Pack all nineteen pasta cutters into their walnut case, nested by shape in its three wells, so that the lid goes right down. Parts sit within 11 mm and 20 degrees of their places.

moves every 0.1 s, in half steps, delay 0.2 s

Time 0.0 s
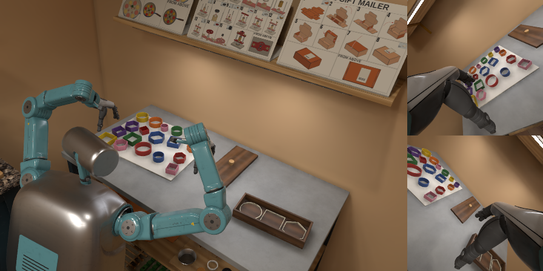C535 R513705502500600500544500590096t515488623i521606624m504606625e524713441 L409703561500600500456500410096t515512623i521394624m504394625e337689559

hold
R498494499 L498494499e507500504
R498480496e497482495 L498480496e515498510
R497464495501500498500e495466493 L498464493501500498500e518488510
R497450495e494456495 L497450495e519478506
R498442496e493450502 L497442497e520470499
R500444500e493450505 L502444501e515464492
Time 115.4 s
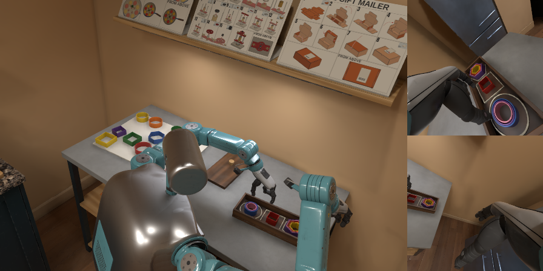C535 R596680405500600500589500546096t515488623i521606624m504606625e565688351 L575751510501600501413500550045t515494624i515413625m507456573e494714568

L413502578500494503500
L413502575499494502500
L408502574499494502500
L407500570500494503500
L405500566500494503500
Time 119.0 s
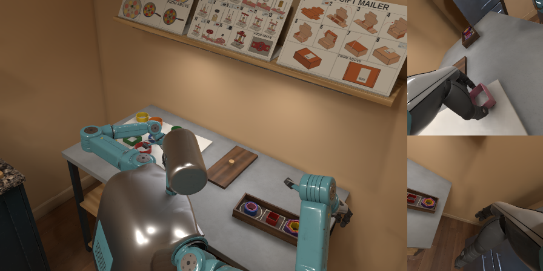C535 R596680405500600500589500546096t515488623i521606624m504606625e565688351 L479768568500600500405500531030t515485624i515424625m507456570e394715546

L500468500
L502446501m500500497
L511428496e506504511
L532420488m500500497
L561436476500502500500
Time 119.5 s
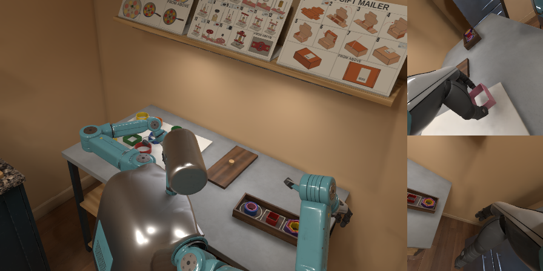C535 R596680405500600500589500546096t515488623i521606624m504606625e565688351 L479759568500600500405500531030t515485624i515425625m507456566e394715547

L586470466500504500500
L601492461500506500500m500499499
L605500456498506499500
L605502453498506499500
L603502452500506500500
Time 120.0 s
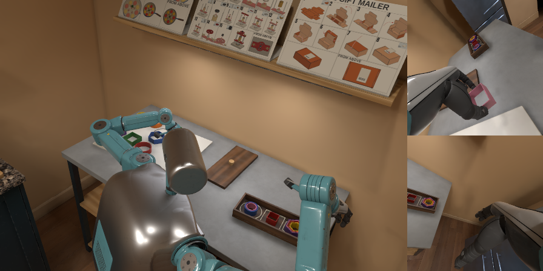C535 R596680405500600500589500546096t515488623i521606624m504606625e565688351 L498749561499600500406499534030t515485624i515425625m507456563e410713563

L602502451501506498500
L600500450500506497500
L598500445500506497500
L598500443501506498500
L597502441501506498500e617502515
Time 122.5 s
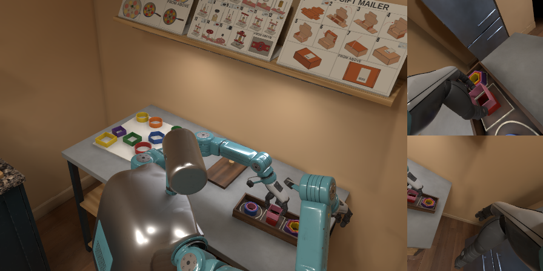C535 R596680405500600500589500546096t515488623i521606624m504606625e565688351 L591757494500600500414500552030t515485624i515425625m507455563e514718551

hold
L500504500
L500510500
L500514500
L500514500500498503500
L498518499e500502500
L498524499e499504502
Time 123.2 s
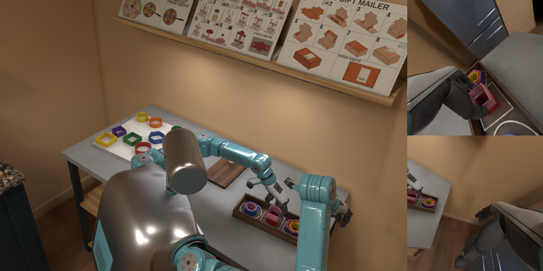C535 R596680405500600500589500546096t515488623i521606624m504606625e565688351 L591760494499600500414499551030t515485624i515425625m507455563e514719551

L499528502
L500528500500498500500
L500522500
L500516500
hold
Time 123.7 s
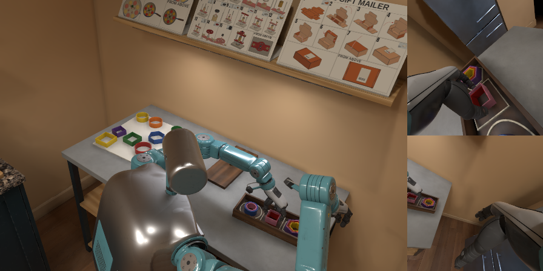C535 R596680405500600500589500546096t515488623i521606624m504606625e565688351 L591766494499600500414499550030t515485624i515425625m507455563e514721551

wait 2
Lt500494499i501505499
Lt500499500i500500501
Lt500501500i500499500
L500498500t500502500i500499500
L500488500t500502500i500498499
L500476500t500503500i500498500
L500454500t500508500i500491500m500501504
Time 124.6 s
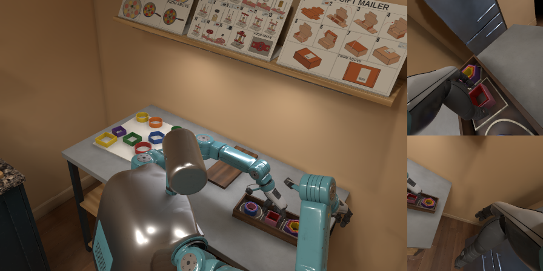C535 R596680405500600500589500546096t515488623i521606624m504606625e565688351 L591766494499600500414499550034t515487624i515422625m507455563e514721551

L495436506t500512500i500486500m500501506
L478436531500496500500t500513500i500485500m500500507
L457450561500490500500m500500506e452472551
L443472583500484500500t501504500m500500506e432482565
L436490591500480500500e419494568
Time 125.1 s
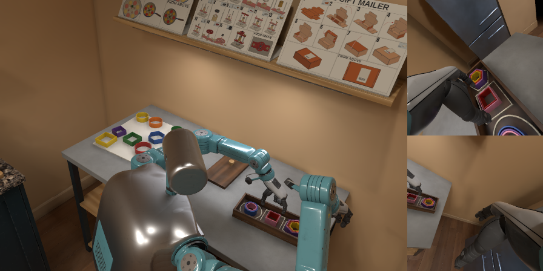C535 R596680405500600500589500546096t515488623i521606624m504606625e565688351 L586753500499600500412499547055t514501625i515406625m507456570e509715556

L435500595500478500500e412502564
L435502595499476502500e412502555
L435500595499474502500
L434500594502474501500
L434500594502476501500
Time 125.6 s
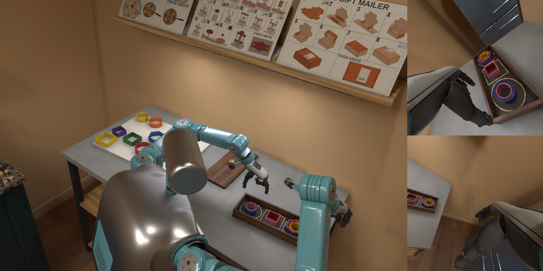C535 R596680405500600500589500546096t515488623i521606624m504606625e565688351 L569752525500600499404500528057t515502625i515405625m507456574e486715572

L434500594499476502500
L434500594499474502500
L434500594502474501500
L435500595502474501500e406494508
L435502595500474500500
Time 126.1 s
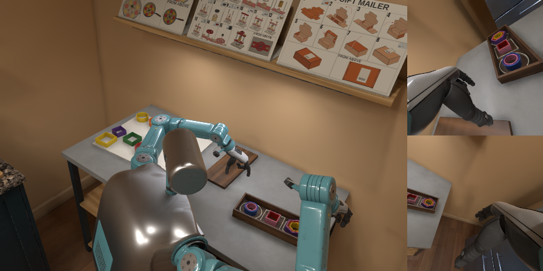C535 R596680405500600500589500546096t515488623i521606624m504606625e565688351 L552751549500600500400500506057t515502625i515405625m507456574e461716578

L434500594500476500500
L434500594502476501500
L435500595502474501500
L435500595500474500500
L434500594500474500500
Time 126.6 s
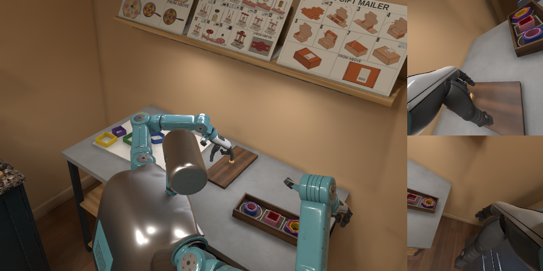C535 R596680405500600500589500546096t515488623i521606624m504606625e565688351 L534752574500600500401500483057t515502625i515405625m507456574e439715576

L435500592500474500500
L437500593502474501500
L435500595502474501500
L433500595500474500500
L434500594500474500500
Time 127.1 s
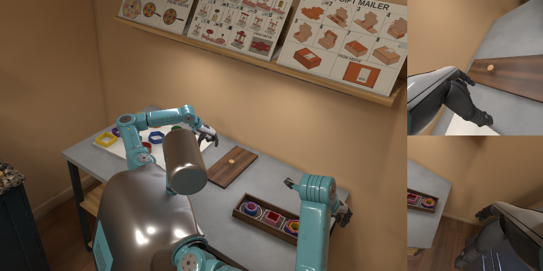C535 R596680405500600500589500546096t515488623i521606624m504606625e565688351 L517752598500600500408500461057t515502625i515405625m507456574e426715572

L434500594502474501500
L435500595502476501500
L434500594502474501500
L435500592500474500500
L434500594500474500500
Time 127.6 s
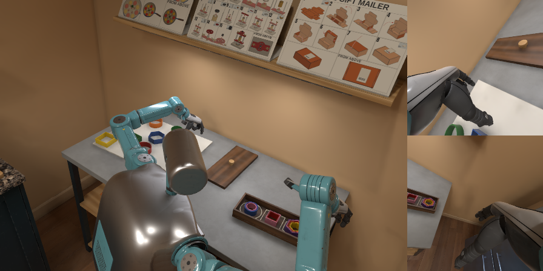C535 R596680405500600500589500546096t515488623i521606624m504606625e565688351 L500752623500600500420500441057t515502625i515405625m507456574e421714570

L435500595502476501500
L437502593502480501500
L439508588503484500500
L453528568503490500500
L470544546502494501500
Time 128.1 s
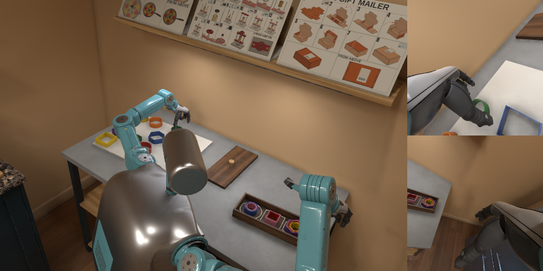C535 R596680405500600500589500546096t515488623i521606624m504606625e565688351 L483752647500600499433500426057t515502625i515405625m507456574e425714572

L486544522
L496532507
L499516502
hold
hold
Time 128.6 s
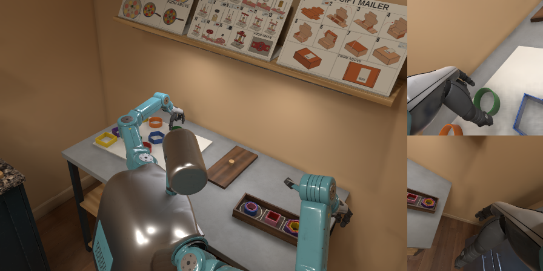C535 R596680405500600500589500546096t515488623i521606624m504606625e565688351 L479761653500600500435500424057t515502625i515405625m507456574e428716573

hold
L500520500t500495500i501505500
L500536500t500489500i501511500
L500536500t500489500i500512500
L500522500t500489500i500511500
L500510500t500501500i499500500
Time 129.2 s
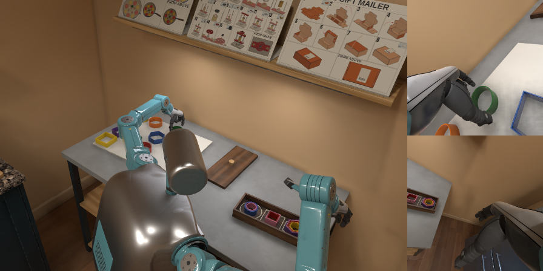C535 R596680405500600500589500546096t515488623i521606624m504606625e565688351 L479766653500600500435500424046t515495625i515412625m507456574e428716573

Lt500498500i500503500
Lt500494500i501507500m500500497
Lt500490500i501511500
Lt500490500m500500497
Lt500489499i500511499m500500497
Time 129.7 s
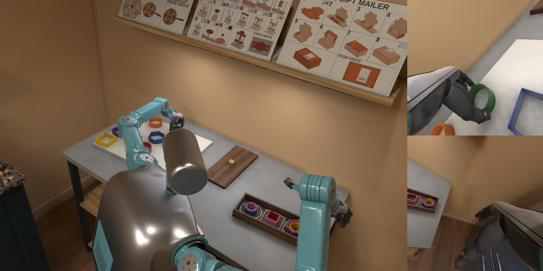C535 R596680405500600500589500546096t515488623i521606624m504606625e565688351 L479768653500600500435500424042t515493625i515416625m507456573e428716573

Li501511499m500500497
L500496500m500500497
L500486500m500500497
L500466500
L500442500t501489500m500500497
L506428490
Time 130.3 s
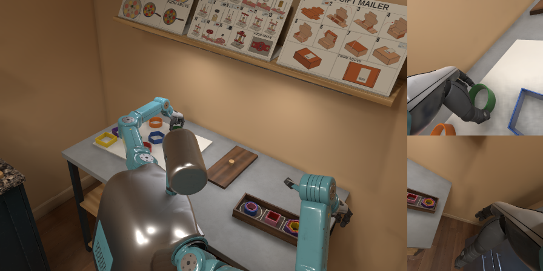C535 R596680405500600500589500546096t515488623i521606624m504606625e565688351 L478766653500600500435500424041t515493624i516417625m507456567e428716573

L519420469m500500497
L535436445500502500500
L547466422500504500500
L555492407500506500500
L560500401500506500500
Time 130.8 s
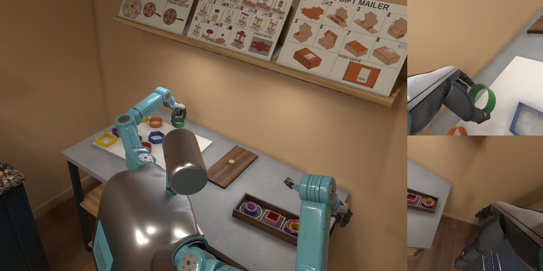C535 R596680405500600500589500546096t515488623i521606624m504606625e565688351 L484749645500600500434500425041t515493624i516417625m507456563e423714571

L560502401497506500500
L560504401497506500500
L562502402498506499500
L562500402498506499500
L560502404497506500500
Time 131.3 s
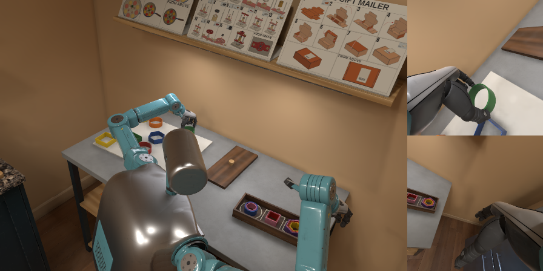C535 R596680405500600500589501546096t515488623i521606624m504606625e565688351 L499749620500600501430500428041t515493624i516417625m507456563e419712569

L560502404499506502500
L559502403500506500500
L560502401498506499500
L562500402498506499500
L562500402499506502500e565510525
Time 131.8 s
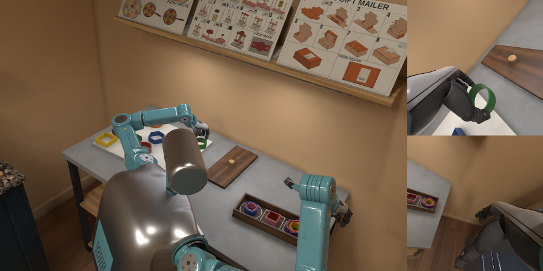C535 R596680405500600500589500546096t515488623i521606624m504606625e565688351 L515749594500600501427500432041t515493624i516417625m507456563e426714572

L559502403499506502500
L559500403500506500500
L559502403498506499500
L560500404498506499500
L560500404500506500500e609504503
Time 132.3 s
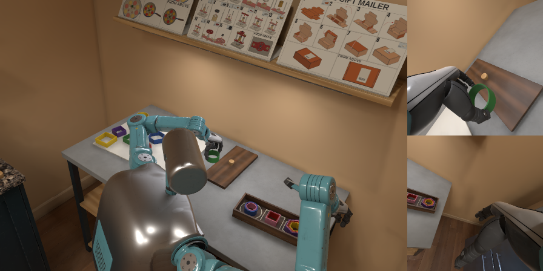C535 R596680405500600500589500546096t515488623i521606624m504606625e565688351 L531749569500600500424500436041t515493624i516417625m507456563e447717578

L560502401499506502500e614500494
L562502402499506502500e617500485
L559500403500506500500
L559500403500506500500
L560500404498506499500
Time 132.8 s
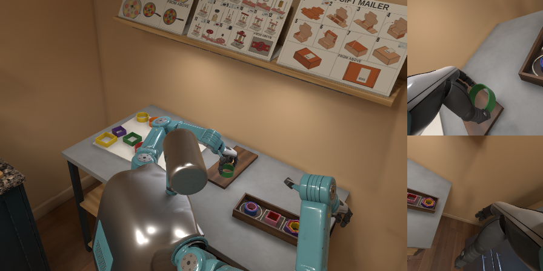C535 R596680405500600500589500546096t515488623i521606624m504606625e565689351 L547749543499600499420499440041t515493624i516417625m507456563e476718575

L559502403e601484448
L559502403500504500500e595470443
L556506408501504498500e585478439
L550516419e571498443
L536526441498502499500
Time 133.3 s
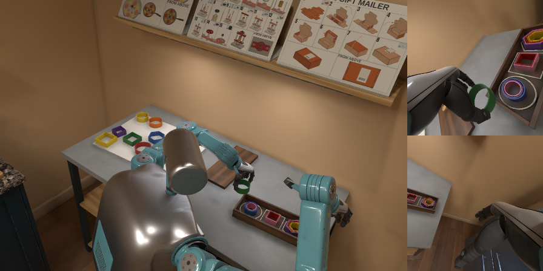C535 R596680405500600500589500546096t515488623i521606624m504606625e565688351 L562750518499600500418499443041t515493624i516417625m507456563e503715562

L519534466
L509530487
L504520495
L500510500
hold
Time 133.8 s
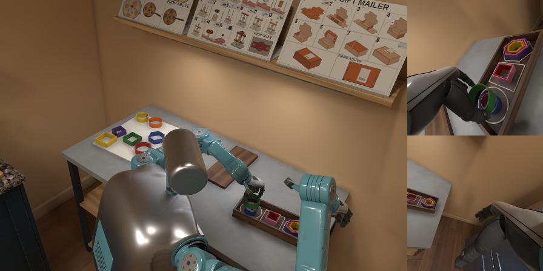C535 R596680405500600500589500546096t515488623i521606624m504606625e565688351 L569756507500600499417499444041t515493624i516417625m507456563e510718555

hold
L500500500
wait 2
L500504500
L500508500
L500512500503500500500
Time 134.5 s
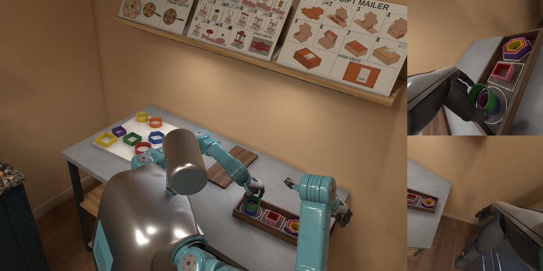C535 R596680405500600500589500546096t515488623i521606624m504606625e565688351 L569757507500600499417499444041t515493624i516417625m507456563e510719555

L502516501
L501520498
L500524500
L500528500
L500528500
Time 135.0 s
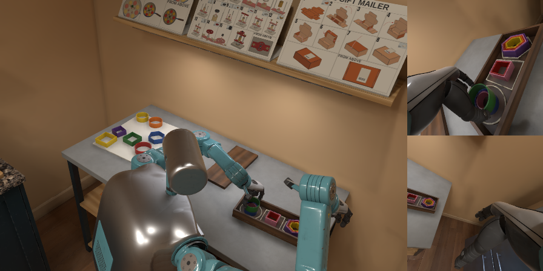C535 R596680405500600500589500546096t515488623i521606624m504606625e565688351 L569761507500600500417500444041t515493624i516417625m507456563e510721555

L500522500
L500514500
hold
L500502500
hold
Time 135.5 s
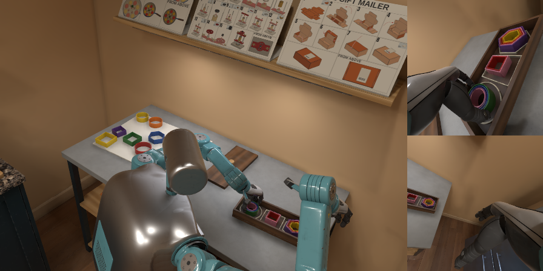C535 R596680405500600500589500546096t515488623i521606624m504606625e565688351 L569767507500600500417500444041t515493624i516417625m507456563e510724555

hold
Lt501494500i500505500
Lt500501500i500501500
Li500499500
L500498500t500502500i500498500
L500488500t500502500i500498500
L500476500t500503500i500497500
L500454500t500505500i500494500m500501504e502470501
L496438507t500503500m500500506e499460504
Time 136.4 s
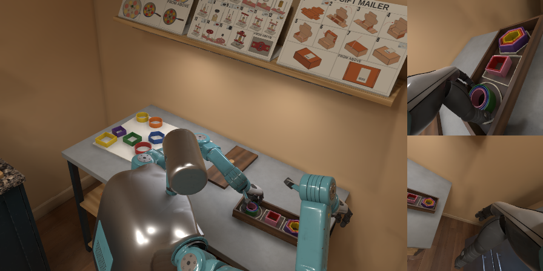C535 R596680405500600500589500546096t515488623i521606624m504606625e565688351 L569765507500600500417500444046t516496624i515414625m507456563e510723555

L482438535500496500500m500499507e476464524
L465452568500492500500m500500506e449462546
L453472590500486500500m500500505e429462557
L448490596499482502500e420480558
L447498600499478502500e418498551
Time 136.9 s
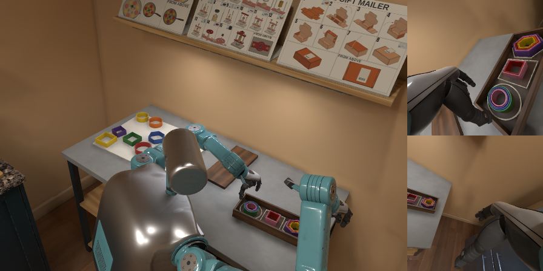C535 R596680405500600500589500546096t515488623i521606624m504606625e565688351 L563752519501600501421501439051t516499624i515409625m507456572e501713563

L446500601500474500500e419506544
L444500600502472501500m499500501e419504538
L443500599502472501500e416502532
L441500597502472501500e412502527
L440500596500474500500e411502520
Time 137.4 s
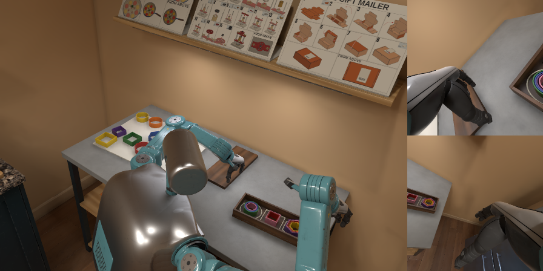C535 R596680405500600500589500546096t515488623i521606624m504606625e565689351 L548752545500600500436500423051t516499624i515409625m506456574e478713575

L438500595500474500500
L435500595500472500500
L432500592502472501500
L431500591502472501500
L428500588500472500500
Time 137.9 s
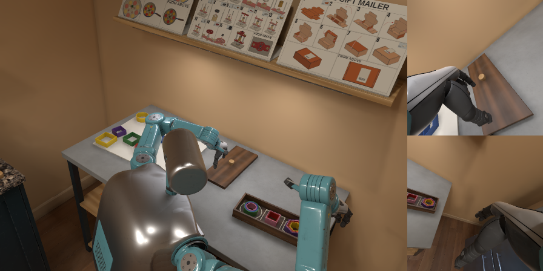C535 R596680405500600500589500546096t515488623i521606624m504606625e565688351 L532752570500600500457500410051t516499624i515409625m506456574e455714578

L425500586500474500500
L422500583502474501500
L422500580502472501500
L417500576500472500500
L414500574500474500500
